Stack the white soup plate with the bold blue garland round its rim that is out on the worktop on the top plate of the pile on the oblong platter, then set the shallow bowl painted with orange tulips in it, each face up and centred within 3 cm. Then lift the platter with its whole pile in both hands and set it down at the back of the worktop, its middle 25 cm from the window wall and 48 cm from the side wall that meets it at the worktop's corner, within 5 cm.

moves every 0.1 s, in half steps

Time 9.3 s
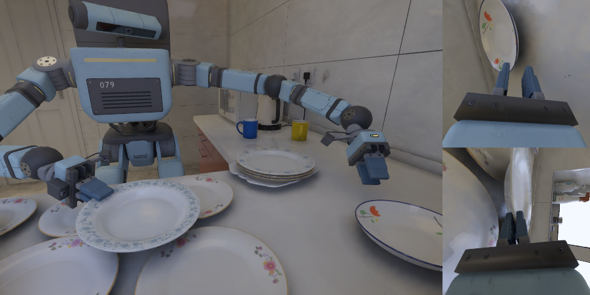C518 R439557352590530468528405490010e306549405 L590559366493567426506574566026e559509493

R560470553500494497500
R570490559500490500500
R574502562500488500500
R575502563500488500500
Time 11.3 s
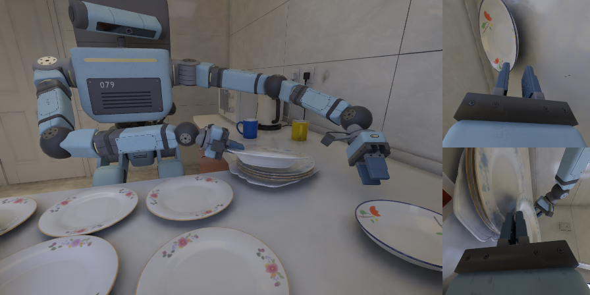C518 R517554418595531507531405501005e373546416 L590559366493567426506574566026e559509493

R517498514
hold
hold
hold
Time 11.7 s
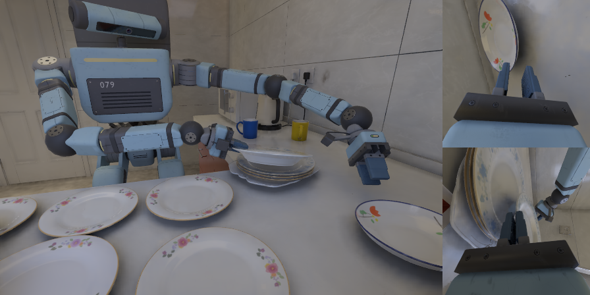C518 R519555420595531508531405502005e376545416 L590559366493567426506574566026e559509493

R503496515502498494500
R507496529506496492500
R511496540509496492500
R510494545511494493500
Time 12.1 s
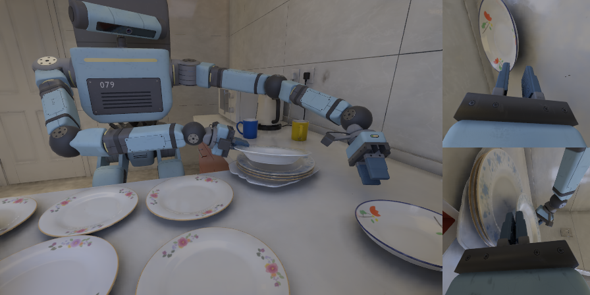C518 R521554427595527513528404496005e377546418 L590559366493567426506574566026e559509493

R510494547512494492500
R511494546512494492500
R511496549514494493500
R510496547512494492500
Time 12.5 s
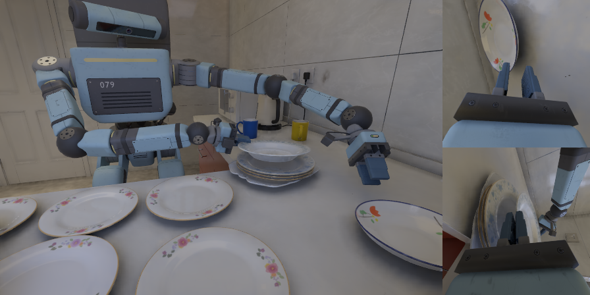C518 R524554437595522521525404486005e379548422 L590559366493567426506574566026e559509493

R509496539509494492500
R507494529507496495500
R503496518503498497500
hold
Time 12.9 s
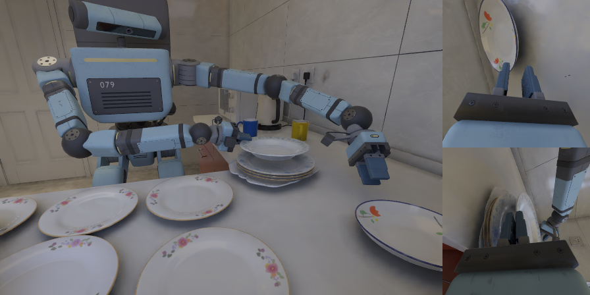C518 R525553442595519524524405481005e381550424 L590559366493567426506575566026e559509493

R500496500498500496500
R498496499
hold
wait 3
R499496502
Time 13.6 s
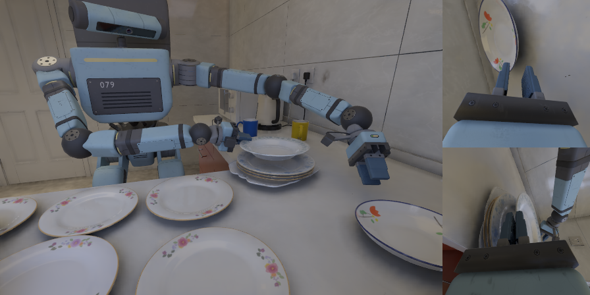C518 R525553442595518524523405481005e381550425 L590559366493567426506575566026e559509493

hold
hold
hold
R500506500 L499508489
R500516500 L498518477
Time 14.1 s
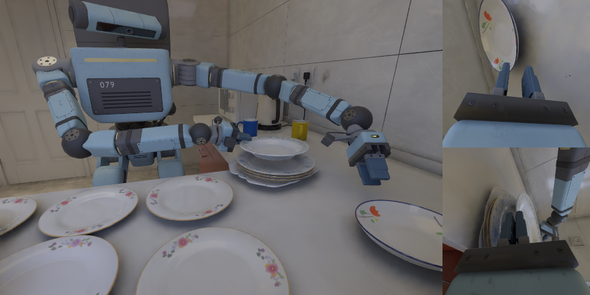C518 R525554442595518524523405481005e381550425 L590560366493567426506575566026e559510492

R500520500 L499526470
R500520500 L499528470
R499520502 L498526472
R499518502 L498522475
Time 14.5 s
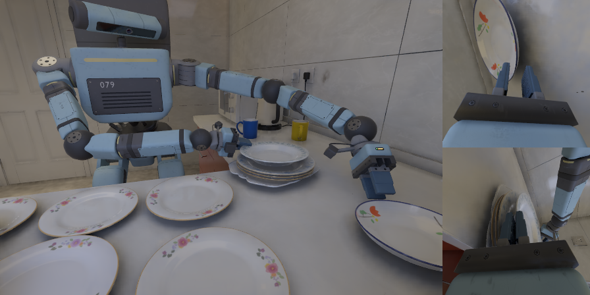C518 R525558442595518524523405481005e381552427 L590565360493567426506574566026e554514483

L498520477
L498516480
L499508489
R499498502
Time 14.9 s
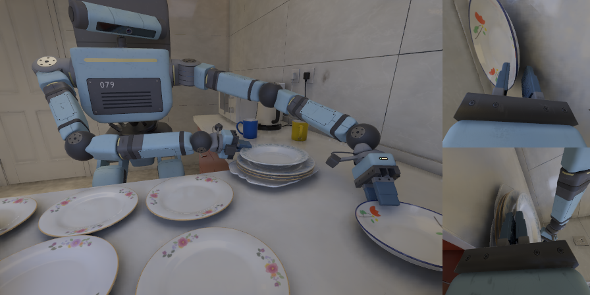C518 R525560442595518524523405481005e381553427 L590569355493567426506574566026e550517478

hold
hold
R500498500500500500510 L500498500500500500474
R500498500500500500509 Le501488498
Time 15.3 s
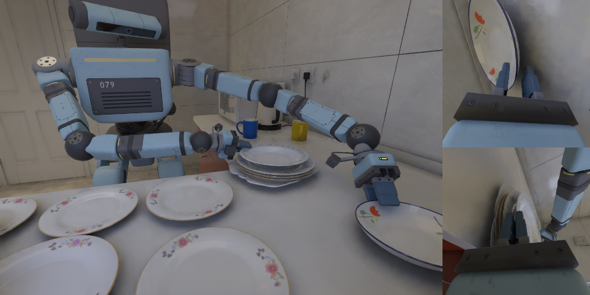C518 R525561442595519524524405480006e381553427 L590569355493567426506574566026e550517478

hold
L500500500
hold
hold
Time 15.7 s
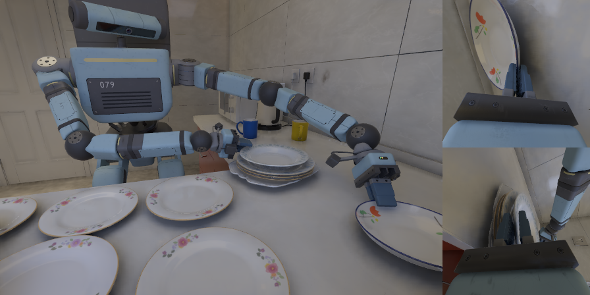C518 R525560442595518524523405481013e381553427 L590569355493566425506575566006e551515478

R496502502 L499498502503500500500
R485498511e487506494 L496484507
R470494520 L493464518
R458490519498500506500 L487438528
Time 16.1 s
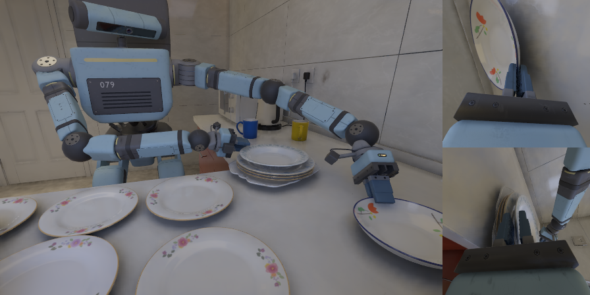C518 R523559444595518524523405481014e378554426 L589567357493568427506573568006e553512480

R447488510494500510500 L482424537
R438490487489502517500 L478426552497504500500
R432496463484504523500 L473436561497506500500
R439504451482504524500 L468456572496508502500
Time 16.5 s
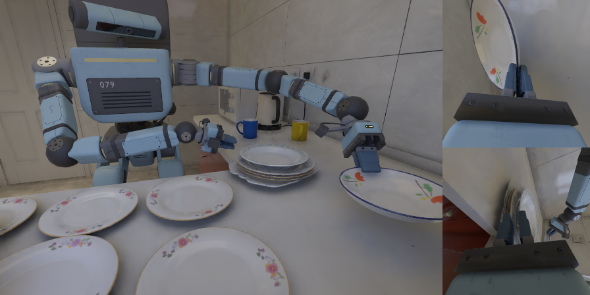C518 R509557442593532521534407488014e368556420 L584552368492568427508573568006e561503496

R452512449482504524500 L464472580496512502500
R467522446484504523500 L462488586497514500500
R477530444485502521500 L461496587497514500500
R486534442485502521500 L461498587497514500500e510486587
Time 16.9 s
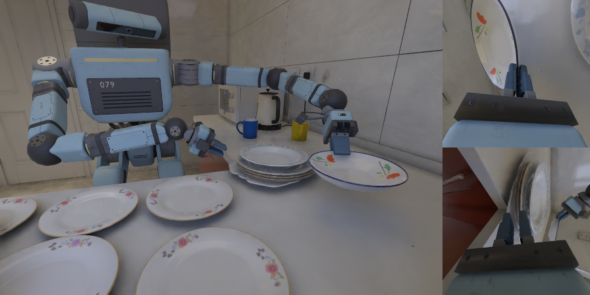C518 R501562430586549513550413498014e362550413 L576549386485568428514574566006e566501517

R491536443486502520500 L461500587499516502500e506484583
R494532451489502517500 L458500587499516502500e502484585
R495524462491502514500 L459502589497514500500
R498512480 L459498589497514500500
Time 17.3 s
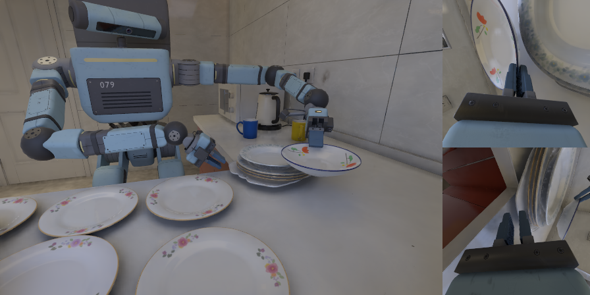C518 R499568419579561507561421504014e363545409 L567550405477568430522573564006e566497535

R498504493 L459498589499516502500
L461500587499516502500
L461502587497514500500
L462500586496514502500
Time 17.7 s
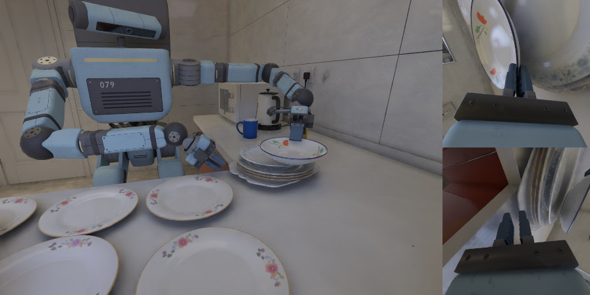C518 R499569419579561507561421505014e363545409 L560550422470568433528573562006e564494552

L463498581497514503500
L470500564499512502500
L480500546497508500500
L491498524
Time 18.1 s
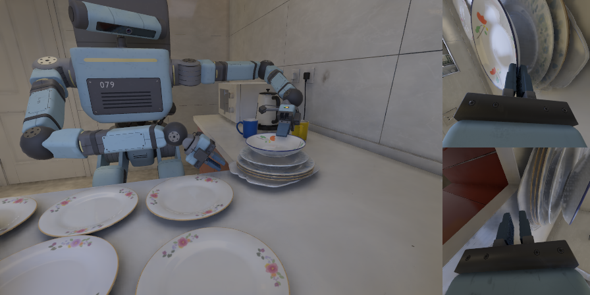C518 R499569419579561507561421505014e363545409 L552551439463568436534574559006e560490564

hold
hold
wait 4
R500500500 L498496499
hold
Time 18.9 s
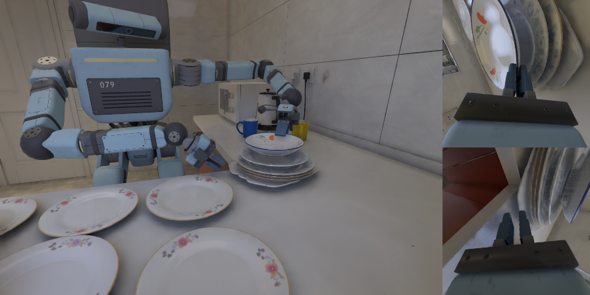C518 R499569419579561507561421505014e363545409 L552551440463568436534574558006e560489565

hold
hold
L499506502
L499516502
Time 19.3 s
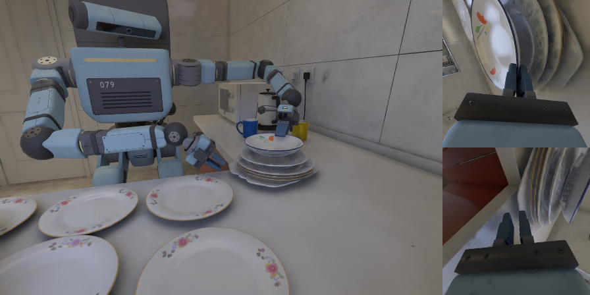C518 R499569419579561507561421505014e363545409 L552552440463567436534574558006e560489565

L502520501497500503500
L502520501
L500518503
L499516502
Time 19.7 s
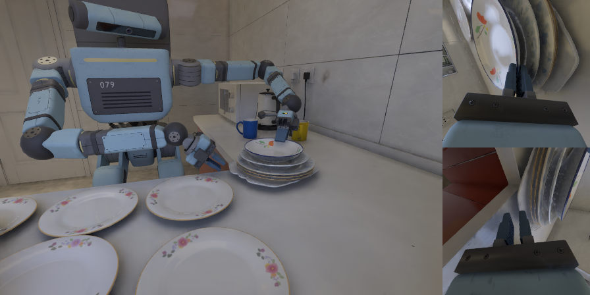C518 R499569419579561507561421505014e363545409 L552557440463567436533574558006e561490563

L500508500
hold
hold
hold
L498500499501500498510
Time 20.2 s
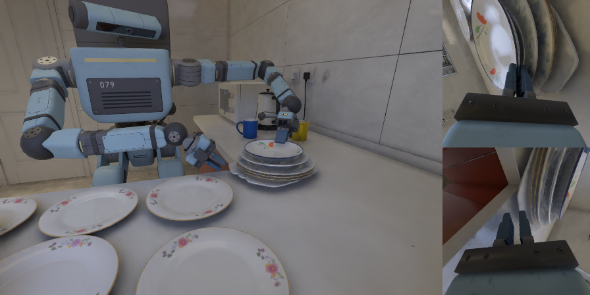C518 R499569419579561507561421505014e363545409 L552558440462567436533575558006e561490563

L498500499501500498507
hold
hold
L504494508
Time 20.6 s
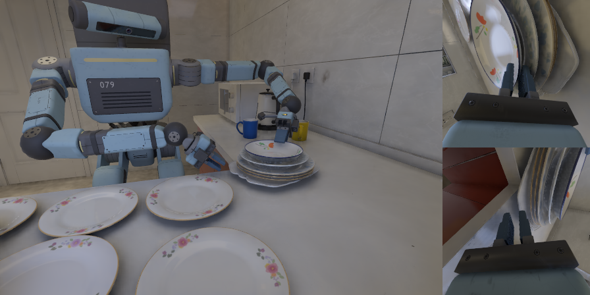C518 R499569419579561507561421505014e363545409 L552558440463567436534574558013e561490563

L509482518
L518474528499502502500
L529474537497504500500
L542484543496508502500e486500535
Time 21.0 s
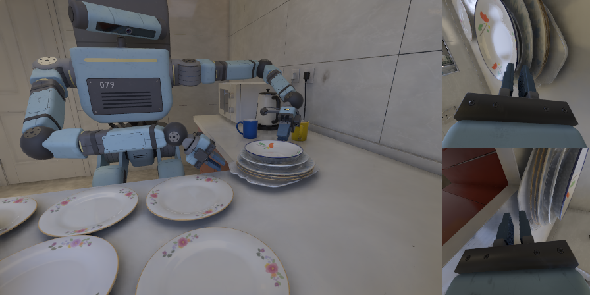C518 R499569419579561507561421505014e363545409 L556553446462567436534575557013e559488569

L556496552493514505500
L559512545492518506500
L552536528492520506500
L536552507492520506500
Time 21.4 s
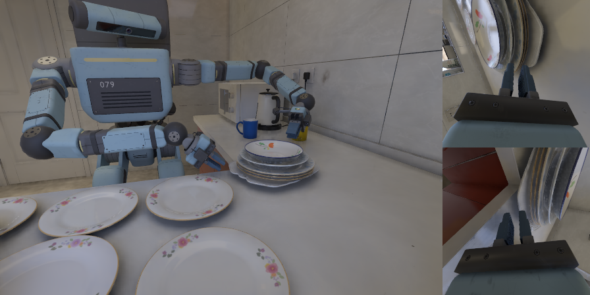C518 R499569419579561507561421505014e363545409 L568556455451561438538579548013e558490570

L523558491493516505500
L514554486495512503500
L509546486496508505500
L506530490497506503500
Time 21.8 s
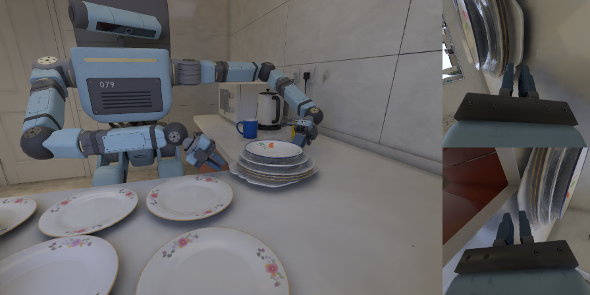C518 R499569419579561507561421505014e363545409 L572567453443556440539583541013e562493560

hold
L500502500
hold
hold
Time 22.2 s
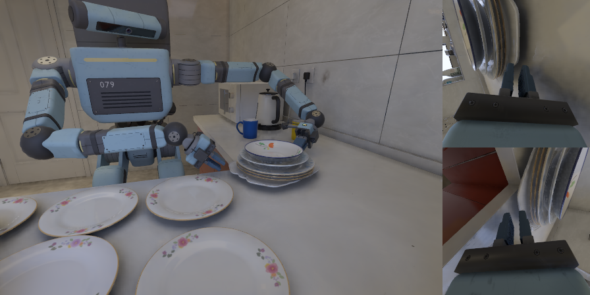C518 R499569419579561507561421505014e363545409 L572569452442556441539583540013e562493558

hold
hold
L502500501
L502502501
hold
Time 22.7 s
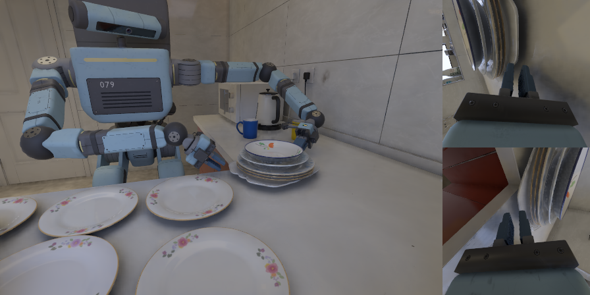C518 R499569419579561507561421505014e363545409 L572569452442556441539583540013e562493558

hold
hold
R508504499499500502504e509506508 L494504495500500500504
R516506500e517504511 L491506489
R520508501 L489510488
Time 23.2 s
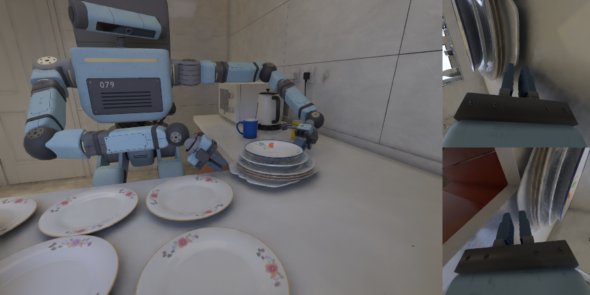C518 R501570419578562506562421505018e365545411 L571570451442556441539583540014e563494557

R520508501 L488510487501498498500
R518508500 L488508487
R518508500 L489506488
R517506501 L491504489
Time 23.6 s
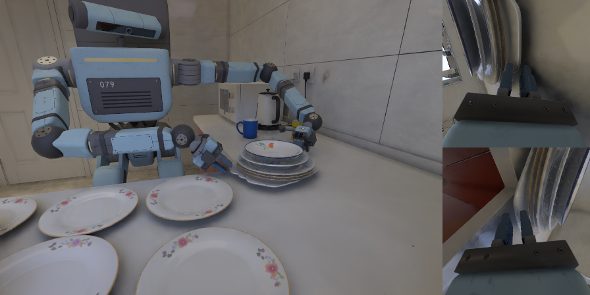C518 R505572419578562506562421505018e369545413 L569572448443557441539583541017e563494555

R514504502 L492504491
R513502500 L492502491
R510502501 L491502492
R507502501
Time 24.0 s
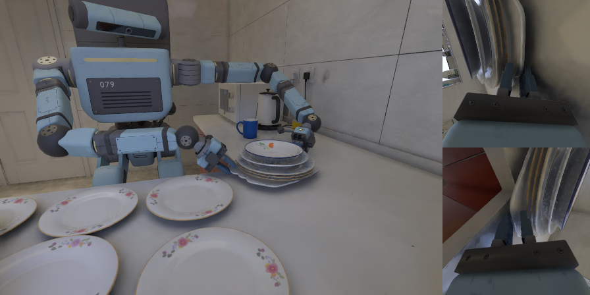C518 R508572419578562507562421505018e372544414 L567572447443556441539583541017e563494554

hold
hold
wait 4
R501502498
hold
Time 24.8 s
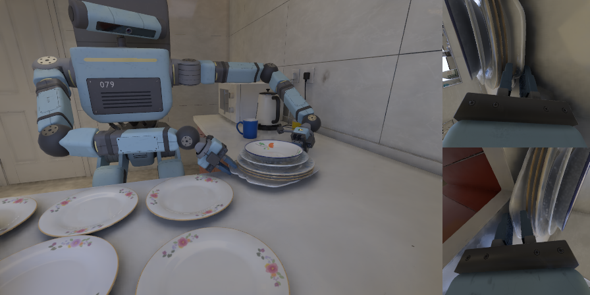C518 R509572419578562506562421505018e372544414 L567572446443556441539583541017e563494554

R500500500
hold
R500500500500500500482 L500500500500500500483
hold
hold
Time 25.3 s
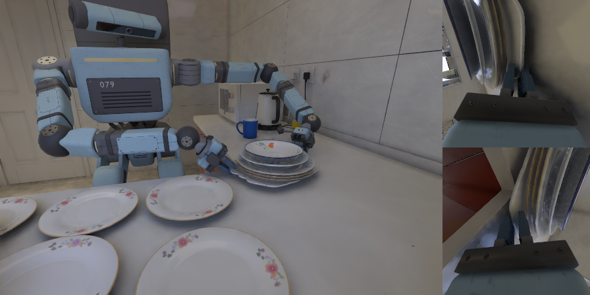C518 R509573419579562506561421505012e372545414 L567573447443557441539582540009e563494554

hold
R500498500497500500500 L500496497500498500500
R500486500492500501500 L500484497494498498500
R501472498486500498500 L501470496491498495500
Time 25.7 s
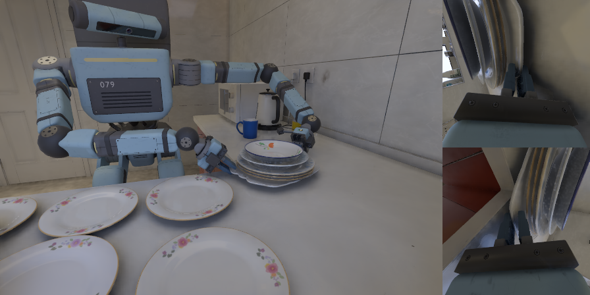C518 R509573419580560506560420505011e371545414 L567572447443555439539583539009e563494555

R500454497484500497500 L500452494492500494500
R498440499 L497438495
R498424496 L499422492
R499422492487500503500 L503418487497502495500
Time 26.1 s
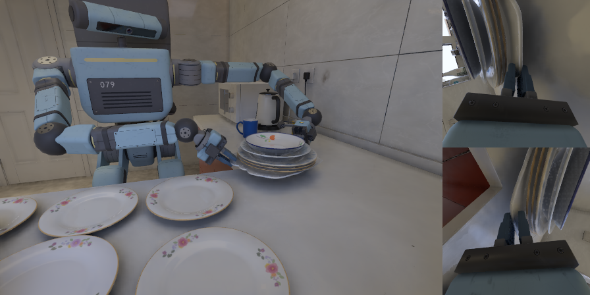C518 R509563417581559505559419505011e371541412 L567563445443554438540584536009e562493558

R502422488 L504420483
R500426487 L504424483497502495500
R500426484486500501500 L505426478497504495500
R501428480 L505428473
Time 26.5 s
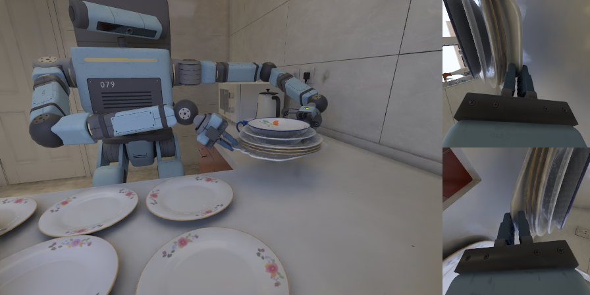C518 R510549414581559502559419505011e373534408 L569549440442554439541584535009e562492558

R503438471489502501500 L507436461497504495500
R505446463489504501500 L511444447497506495500
R507460451490504502500e515472497 L514458433497508495500
R508472444490504502500e514476499 L515472426497508495500
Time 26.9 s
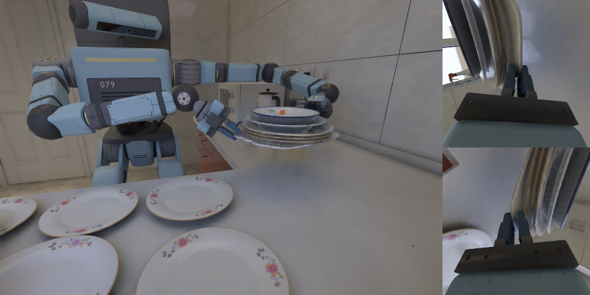C518 R512539405581559499559419502011e375528407 L572539429439554441542584534009e565494549

R508482444489506501500 L516482425497508495500
R508482444487506503500 L517484423497508495500e511504412
R509482442489506504500 L516484422497508495500e506500406
R508482441487506503500 L517484420495508493500e501502402
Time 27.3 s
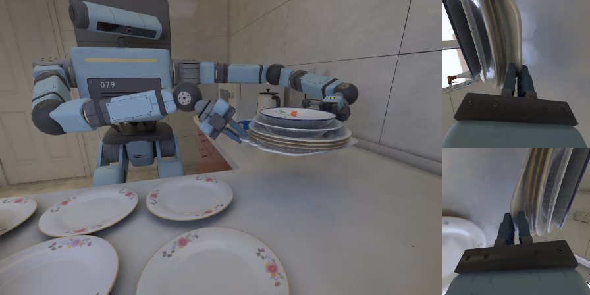C518 R515538392580559494559419499011e379524408 L576539412435553446543585531009e567496529

R508484444487506503500 L517486420495508493500e494510404
R509482442490506502500 L517484420495506493500e489520404
R508482444490504502500 L516484422497506495500e483528399
R508482447489504504500 L515484423497506495500e475532396
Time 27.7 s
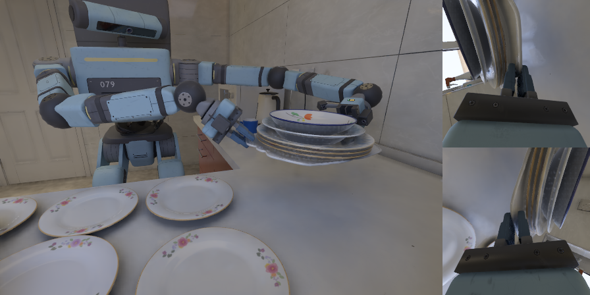C518 R518537378580559489559419495011e384520410 L580539395432553450545585528009e564500506

R506482453489504504500 L513486432495506493500
R505480460489502504500 L509486442494504495500
R503480471489500504500 L508482457494504495500e468516426
R500480482490500502500 L503482469e476512441
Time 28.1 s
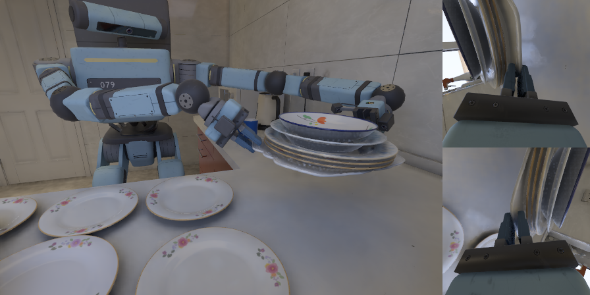C518 R520537369579559485559420492010e390515413 L583539383430553453546585526009e557505485

R498484493 L500486484e489500473
L498484496495500493500e500496494
R496486507489496504500 Le505496504
hold
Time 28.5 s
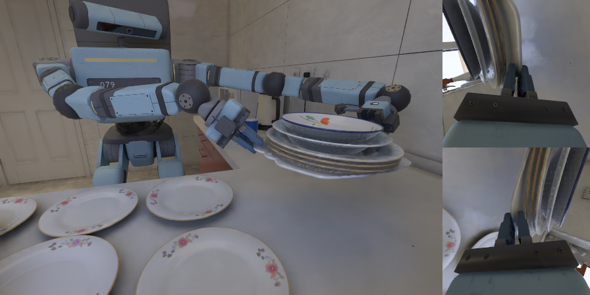C518 R520536366579559484558419491010e391514414 L583539380429553454547585526009e554506481

hold
hold
R495494509e500500497 L497490503e505500507
R495506509e500514497 L497502503e505514507
R495520506e500528497 L497516500e505528507
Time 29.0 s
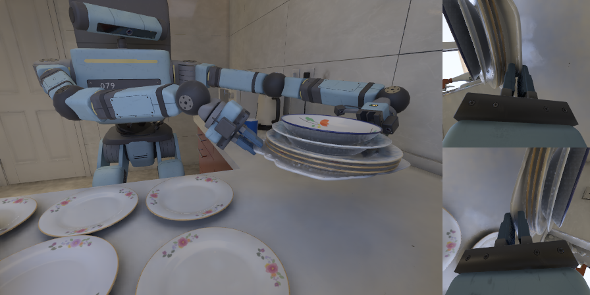C518 R520538367579559484559419492010e391516414 L583541380429553453547584526009e554507481

R496532505e500536497 L497528500e503538505
R496540505e500542500 L497536500e503544505
R496540507e500542500 L497536503e503544505
R496536507e500540500 L497532503e503544505
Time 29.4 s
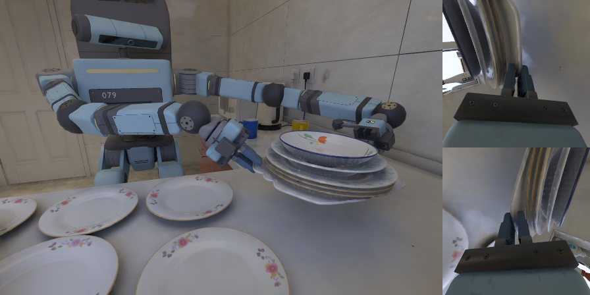C518 R520549366579559484558419492010e391527414 L583552380429553453547584526009e554518481

R495532506e500538497 L497530500e503542505
R495528506e500536497 L497526500e503540505
R495528506e500536497 L497526500e505540507
R496530507e501538498 L497528503e504540508
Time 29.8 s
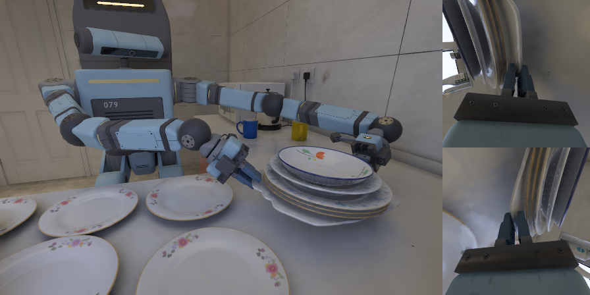C518 R520559366579559484559419492010e391537414 L583562380429553453547584526009e554528481

R496526507e501534498 L499524502e504538508
R498526506e501534498 L499524502e505536507
R495526506e500534497 L499522502e505538507
R496520507e500530497 L499516502e505534509
